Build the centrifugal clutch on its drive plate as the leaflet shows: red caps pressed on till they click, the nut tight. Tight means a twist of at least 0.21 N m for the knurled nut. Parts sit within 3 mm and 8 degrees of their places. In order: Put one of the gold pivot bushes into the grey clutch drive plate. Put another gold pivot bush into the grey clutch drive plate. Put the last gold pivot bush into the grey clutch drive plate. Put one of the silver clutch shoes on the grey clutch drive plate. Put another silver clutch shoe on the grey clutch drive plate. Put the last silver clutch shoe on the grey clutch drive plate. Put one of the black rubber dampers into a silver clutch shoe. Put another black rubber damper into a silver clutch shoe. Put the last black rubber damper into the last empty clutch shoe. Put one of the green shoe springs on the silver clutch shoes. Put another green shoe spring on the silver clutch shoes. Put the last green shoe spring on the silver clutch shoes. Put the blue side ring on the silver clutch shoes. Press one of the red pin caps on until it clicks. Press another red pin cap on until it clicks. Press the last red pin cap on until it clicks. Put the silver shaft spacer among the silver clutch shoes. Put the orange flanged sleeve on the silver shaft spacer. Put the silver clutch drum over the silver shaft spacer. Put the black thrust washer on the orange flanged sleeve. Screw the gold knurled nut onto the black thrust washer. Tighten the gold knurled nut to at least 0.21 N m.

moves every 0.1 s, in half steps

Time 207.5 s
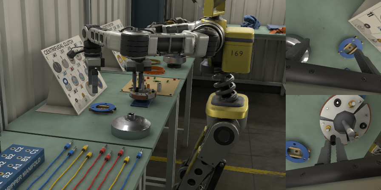C518 R499621650499600500597500525013e520568719 L455608603500600500475500597110e496552544

R500508500
R500506500
R500506500
R500508500
R500508500
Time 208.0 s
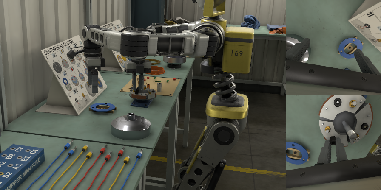C518 R499623650499600500597500525013e520569719 L455608603500600500475500597110e496552544

R500508500
R500510500
R500514500
R500514500
R500510500
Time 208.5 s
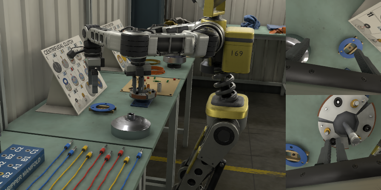C518 R499626650499600500597500525013e520571719 L455608603500600500475500597110e496552544

R500506500
hold
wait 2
R500492500
R500478500
R500466500
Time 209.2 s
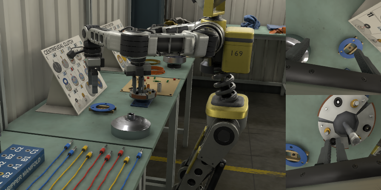C518 R499624650500600500597500525013e520570719 L455608603500600500474500597110e496552544

R500468500
R500482500
hold
hold
hold
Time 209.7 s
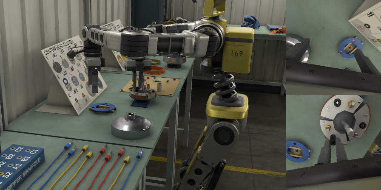C518 R499620650499600500597501525013e520568719 L455608603500600500475500597110e496552544

R500500500494500498500
R500502500490500497500
R500504503
R500508500
R500508500500500500500
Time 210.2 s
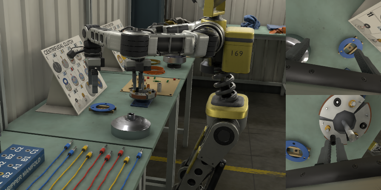C518 R499621650501600496597500525013e521569721 L455608603500600500475500597110e496552544

R500508500
R500508500
R500508500
R500508500
R500508500
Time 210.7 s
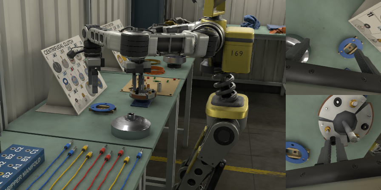C518 R499623650501600496597500525013e521570721 L455608603500600500474500597110e496552544

R500508500
R500510500
R500512500
R500514500
R500510500
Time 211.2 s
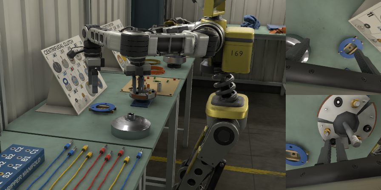C518 R499626650501600496597500525013e521572721 L455608603500600500474500597110e496552544

R500506500
hold
hold
hold
R500500500500500500510
R500500500500500500508
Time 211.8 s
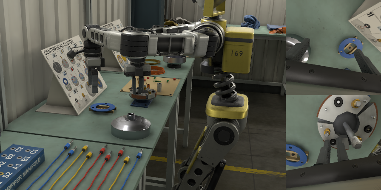C518 R499627650501600496597500525023e521572721 L455608603500600500475500597110e496552544

hold
hold
R500492500
R500476500
R500464500
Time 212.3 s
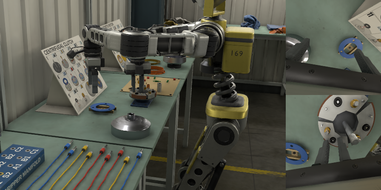C518 R499623650501600496597500525021e521571721 L455608603500600500475500597110e496552544

R500462500
R502452501
R501432506
R504426527500504500500
R513438560500508500500
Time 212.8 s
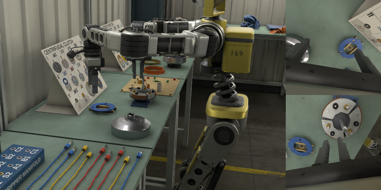C518 R500608654500600496597501524021e521563723 L455608603500600500474500597110e496552544

R519458586501510498500
R522480599501510498500
R522498602503510500500
R522508602503510500500
R522514602503508500500
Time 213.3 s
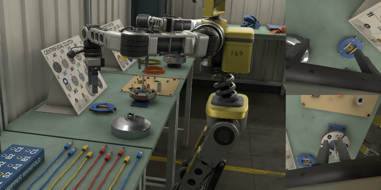C518 R505605680500600497599500514021e535561744 L455608603500600500475500597110e496552544

R522520602501508498500
R522522602500508500500
R522524602502508501500
R522528602503508500500
R522530599501508498500
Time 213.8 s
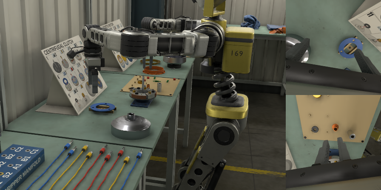C518 R511611707500600497600501507021e558564760 L455608603500600500475500597110e496552544

R522530599501508498500
R522532599503508500500
R522534599503508500500
R520536598503510500500
R520538598503510500500
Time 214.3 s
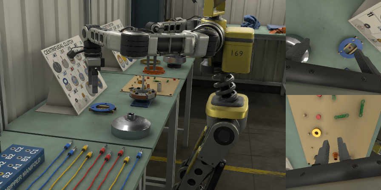C518 R517620734500600499600500499021e580564766 L455608603500600500474500597110e496552544

R522540596502508501500
R521540593502508501500
R520542589503510500500
R515540572501508498500
R510536550500506500500
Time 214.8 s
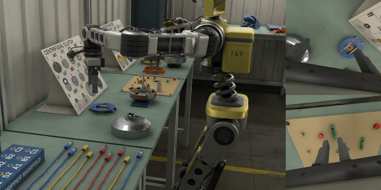C518 R522631756500600500600500492021e591563766 L455608603500600500474500597110e496552544

R507524526502504501500
R502510510
hold
hold
hold
R501514498500502500500
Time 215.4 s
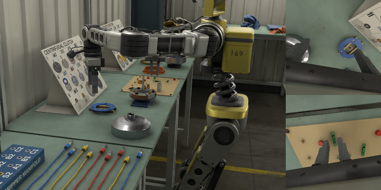C518 R522633758499600500600501490021e592563766 L455608603500600500474500597110e496552544

R501526498
R503524500
R500514500
R500508500
hold
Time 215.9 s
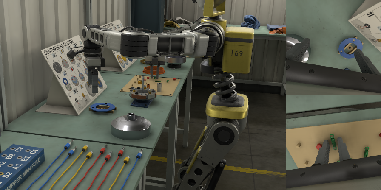C518 R522638758500600500599501490021e591564766 L455608603500600500475500597110e496552544

hold
R500498500500500500479
hold
hold
hold
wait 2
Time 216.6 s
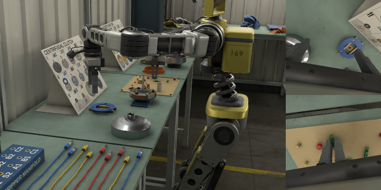C518 R522638758500600500599500490008e592564766 L455608603500600500475500597110e496552544

R500488500
R498476496
R491468470500502500500
R483468442500506500500e476496501
R475472420500506500500
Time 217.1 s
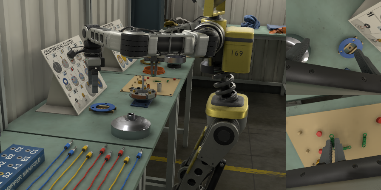C518 R520631750499600501599501487008e590563766 L455607603500600500474500597110e496552544

R470476408498506499500
R470482402498506499500
R470484402500506500500
R470484402500506500500
R470484402
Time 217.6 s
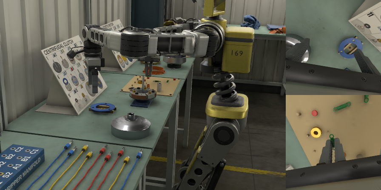C518 R512626724500600500598500482008e574567764 L456608603500600500474500597110e496552544

R470486402500504500500
R470488402500506500500e415512468
R470490402500506500500e414508463
R470490402499506502500e415508455
R470490402
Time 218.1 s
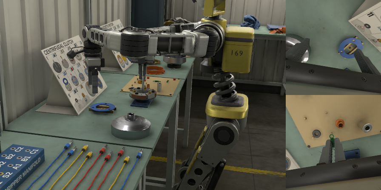C518 R504623697500600501597500477008e551570755 L455608603500600500475500597110e496552544

R471490400500504500500
R469492399500506500500
R470496402500506500500
R471498406499506502500
R473502413499506502500
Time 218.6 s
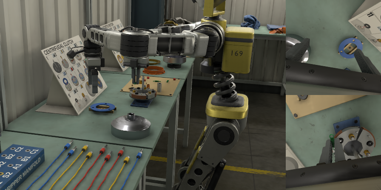C518 R496622671500600501596500472008e531572737 L455608603500600500475500597110e496552544

R478508432499504502500
R485512456500504500500
R494508479
hold
hold
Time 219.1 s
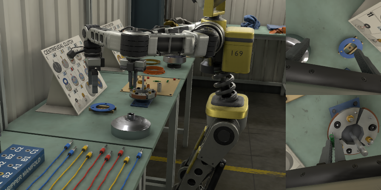C518 R494624663500600501595500470008e525574728 L455608603500600500475500597110e496552544

hold
R500504500
R502508501500502500500
R502510501
R500508500
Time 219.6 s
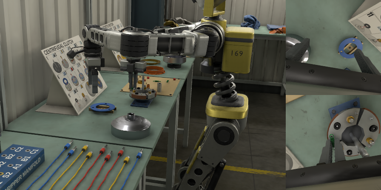C518 R494625663500600501595500469008e525574728 L455608603500600500475500597110e496552544

R500508500
R500506500
R499504502
R500504500
hold
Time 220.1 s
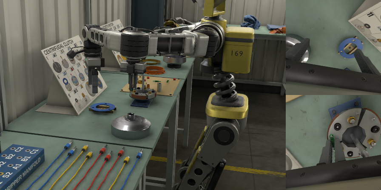C518 R494627663500600501595500469008e526575728 L455608603500600500474500597110e496552544

hold
hold
R498500499500500500510
R500500500500500500507
hold
hold
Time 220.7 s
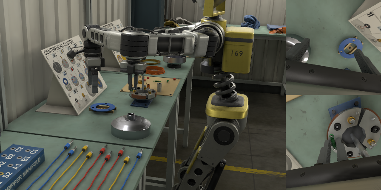C518 R494627663500600501595500469015e526575728 L455608603500600500474500597110e496552544

R500492500
R500478500
R508468515
R522466542500498500500
R538474568500496500508
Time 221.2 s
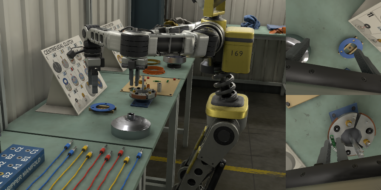C518 R496621667500600501595500469015e527572732 L455608603500600500474500597110e496552544

R549488585500496500500
R554498592498496499500
R554506594498496499500
R554510594501496498500
R554512594501496498500
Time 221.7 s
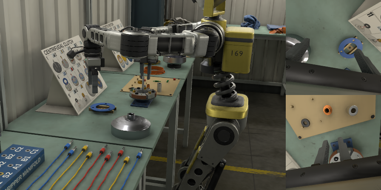C518 R510620691500600500596500473023e547571753 L455608603500600500475500597110e496552544

R554512594500496500500
R554514594500496500500
R554516594
R556520593501496498500
R554520592
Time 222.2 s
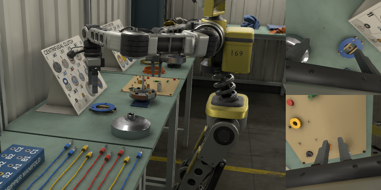C518 R524624717499600500597501476023e578567765 L455608603500600500475500597110e496552544

R554522592501496498500
R552524590
R549526588500496500500
R541526573
R530526551500498500500
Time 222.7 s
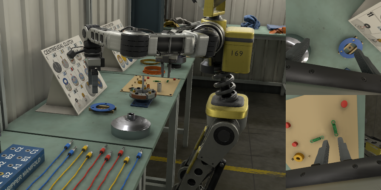C518 R537631739500600500598500479023e603559765 L456608603500600500475500597110e496552544

R517520530
R507510514
R500502503
hold
hold
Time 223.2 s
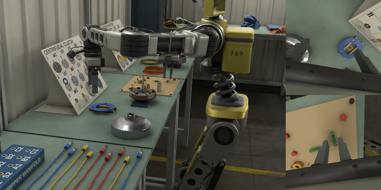C518 R539634743500600500598500480023e605557764 L455608603500600500474500597110e496552544

hold
R501512498500498500500
R501524498
R501524498
R500516500
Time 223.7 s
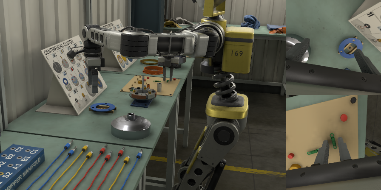C518 R539637743500600500598500481023e604558765 L455608603500600500475500597110e496552544

hold
hold
R500500500500500500477
hold
hold
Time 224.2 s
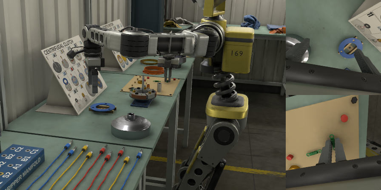C518 R540638743500600500598500481008e604558765 L455608603500600500475500597110e496552544

hold
hold
hold
R501488498
R499474494500498500500
R490466471500486500500
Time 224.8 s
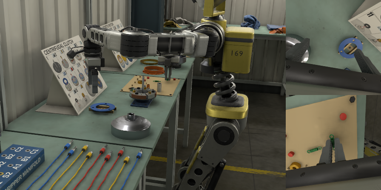C518 R539635742500600500598500482008e605558765 L456608603500600500475500597110e496552544

R479464444500472500500
R471468419500466500500
R469472406500466500500e421524507
R467478402500466500500
R465480401500468500500
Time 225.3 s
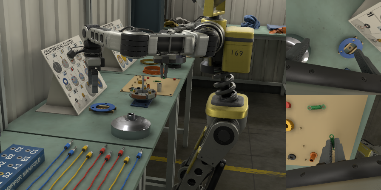C518 R532627719499600500599500513008e589563766 L455608603500600500474500597110e496552544

R466482399498468499500
R465482398500470500500
R464486400500470500500
R465488401500468500500
R466488399498468499500
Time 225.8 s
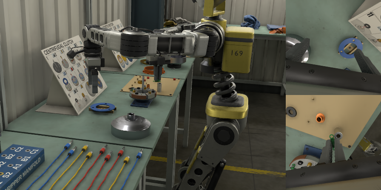C518 R522623692500600501591500541008e557571758 L455608603500600500475500597110e496552544

R466490399499468502500
R467496402499466502500
R469500409500466500500
R476506428500472500500
R484512453499478502500
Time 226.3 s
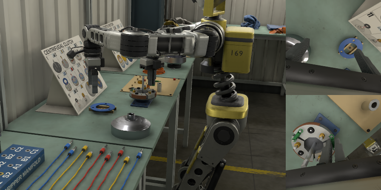C518 R515623670500600501576500565008e534574740 L455608603500600500474500597110e496552544

R492510478497486500500
hold
hold
hold
R500504500500504500500
R500508500500506500500
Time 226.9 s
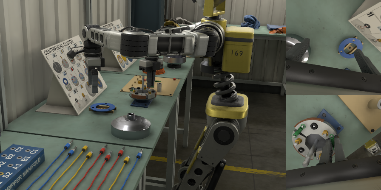C518 R514624668500600500574500567008e532575738 L455608603500600500475500597110e496552544

R500508500
R502508501
R502508501
R500506500
R500504500
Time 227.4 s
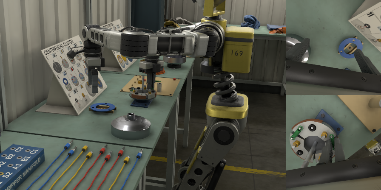C518 R514626668500600500575500566008e533576738 L455608603500600500475500597110e496552544

R500504500
hold
hold
hold
R500500500500500500510
R500500500500500500507
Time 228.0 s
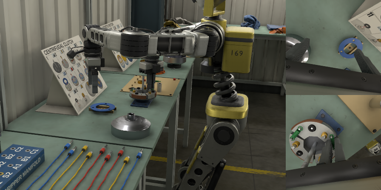C518 R514627668500600500575500566013e533577738 L455608603500600500474500597110e496552544

hold
hold
R500492500
R500478500
R503470515500494500500
